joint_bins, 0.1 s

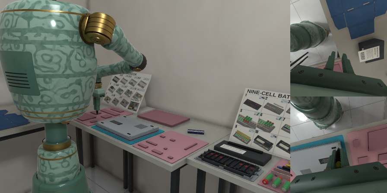R joints 65 9 -101 94 89 -93 138, 334 17 118, 0 0 -100, 33 94 0, 12. L joints 42 90 -71 131 90 -79 18, 264 387 199, 1 0 -100, 76 65 1, 22. Torso joints 467. Base. Camera -785 -831 506, 88 42 -22, 43 -90 1

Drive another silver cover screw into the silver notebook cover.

128 129 128 129 128 128 132 1 128 128 128 128 128 128 128 51 128 128 128 128
